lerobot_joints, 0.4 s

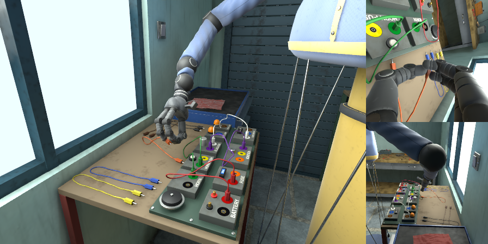R joints 50 62 -96 117 -14 -8 78, 573 -131 107, 27 70 -66, 63 38 67, 0, tips 0 -12 159, 15 0 156, -15 16 162. Torso joints 928. Base. Camera 600 580 453, -10 -93 -36, -99 10 1
{"j1.pos": 50.3, "j2.pos": 62.0, "j3.pos": -95.6, "j4.pos": 117.4, "j5.pos": -14.3, "j6.pos": -7.8, "j7.pos": 77.5, "grip.pos": 0, "thumb_x.pos": 0.0, "thumb_y.pos": -11.6, "thumb_z.pos": 159.4, "index_x.pos": 15.2, "index_y.pos": -0.3, "index_z.pos": 156.4, "middle_x.pos": -15.2, "middle_y.pos": 15.8, "middle_z.pos": 162.1, "t1.pos": 928.0, "forward.pos": 0.0, "left.pos": 0.0, "turn_left.pos": 0.0}

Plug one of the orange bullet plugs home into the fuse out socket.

{"j1.pos": 44.6, "j2.pos": 62.6, "j3.pos": -99.9, "j4.pos": 125.8, "j5.pos": 1.7, "j6.pos": -20.6, "j7.pos": 39.2, "grip.pos": 0, "thumb_x.pos": 0.0, "thumb_y.pos": 10.5, "thumb_z.pos": 143.4, "index_x.pos": 15.2, "index_y.pos": -9.3, "index_z.pos": 149.4, "middle_x.pos": -15.2, "middle_y.pos": -10.2, "middle_z.pos": 146.1, "t1.pos": 928.0, "forward.pos": 0.0, "left.pos": 0.0, "turn_left.pos": 0.0}
